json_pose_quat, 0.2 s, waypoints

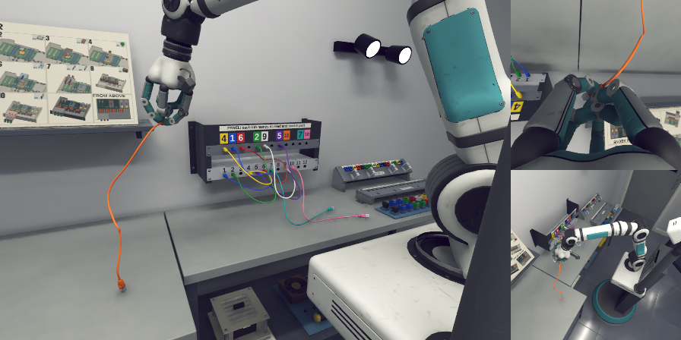R 539 377 1240, 27 18 -95, 66 68 32, 7, tips 0 -2 139, -14 5 115, 6 11 139, -7 18 142, 20 7 90. Base. Camera -139 449 1308, 88 -40 -27, -41 -91 2
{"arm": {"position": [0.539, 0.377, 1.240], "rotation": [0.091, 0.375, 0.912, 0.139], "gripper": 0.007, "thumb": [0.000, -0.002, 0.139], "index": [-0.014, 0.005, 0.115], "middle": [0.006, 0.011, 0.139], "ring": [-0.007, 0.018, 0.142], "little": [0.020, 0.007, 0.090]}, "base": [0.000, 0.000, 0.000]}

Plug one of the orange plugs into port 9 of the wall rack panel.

{"arm": {"position": [0.536, 0.340, 1.288], "rotation": [0.115, 0.275, 0.945, 0.134], "gripper": 0.000, "thumb": [0.000, 0.015, 0.122], "index": [-0.018, 0.006, 0.108], "middle": [0.002, 0.000, 0.131], "ring": [-0.007, 0.004, 0.137], "little": [0.020, 0.007, 0.093]}}
